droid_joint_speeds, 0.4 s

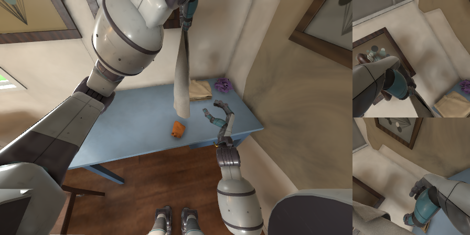R joints -16 6 -2 133 -24 -15 115, 518 -182 1093, 81 58 7, 57 -81 10, 59, tips 21 18 153, 30 97 155, 5 98 155. L joints 75 16 -43 126 15 -110 49, 621 -34 1422, 54 -6 -84, -84 7 -54, 0, tips 20 -47 154, 30 -59 154, 5 -63 155. Torso joints 569. Base. Head 0 52. Camera 100 3 1542, 62 0 -79, 0 -100 0

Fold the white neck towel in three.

[0.01, 0.18, -0.13, 0.01, -0.64, -0.12, 0.71, 0.51, 0.000, 0.000, 0.000, 0.000, 0.000, 0.000, 0.000, 0.000, 0.000, -0.01, 0.02, 0.02, 0.02, 0.01, -0.01, 0.00, 1.00, 0.000, 0.000, 0.000, 0.000, 0.000, 0.000, 0.000, 0.000, 0.000, 0.001, 0.000, 0.000, 0.000, 0.00, 0.00]
